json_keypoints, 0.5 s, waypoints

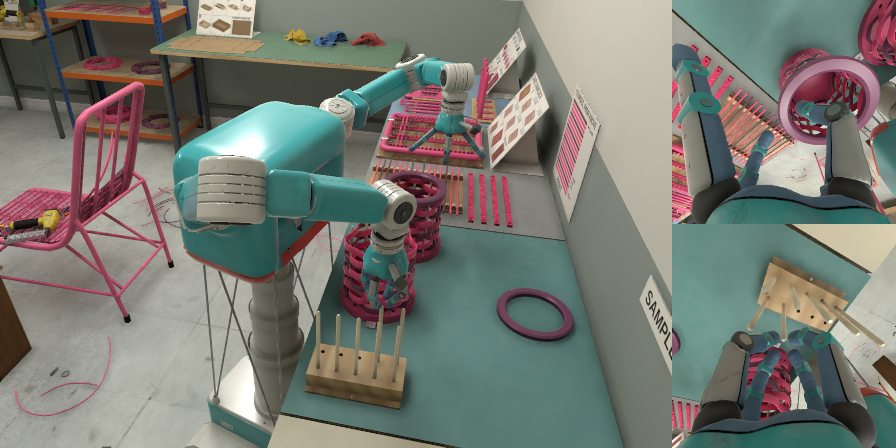R 410 -202 217, 0 0 -100, -100 10 0, 18, tips 0 -16 123, 16 0 123, 0 16 123, -16 0 123. L 352 348 281, 1 -1 -100, 28 -96 1, 39, tips 0 26 123, 95 0 110, 0 -26 123, -95 0 109. Base. Camera 679 -919 880, -39 74 -54, 88 47 2
{"right": {"points": [409.6, -202.0, 337.0, 428.9, -203.5, 217.1, 391.0, -199.7, 217.0], "thumb": [0.0, -15.8, 123.5], "index": [15.9, 0.0, 123.3], "middle": [0.0, 15.6, 123.3], "ring": [-15.5, 0.0, 123.3]}, "left": {"points": [350.9, 348.3, 401.5, 360.0, 319.2, 281.7, 343.6, 376.1, 281.3], "thumb": [0.0, 26.2, 123.3], "index": [94.9, 0.0, 109.8], "middle": [0.0, -26.5, 123.4], "ring": [-95.2, 0.0, 109.5]}, "base": [0.0, 0.0, 0.000]}

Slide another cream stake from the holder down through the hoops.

{"right": {"points": [410.2, -202.1, 314.2, 423.2, -202.1, 194.2, 399.0, -199.7, 194.1], "thumb": [0.0, -7.7, 123.6], "index": [8.3, 0.0, 123.5], "middle": [0.0, 8.1, 123.5], "ring": [-8.0, 0.0, 123.5]}, "left": {"points": [351.1, 348.3, 401.3, 360.2, 319.0, 281.5, 343.6, 376.3, 281.1], "thumb": [0.0, 26.9, 123.7], "index": [96.6, 0.0, 108.2], "middle": [0.0, -26.4, 123.5], "ring": [-97.3, 0.0, 107.4]}}
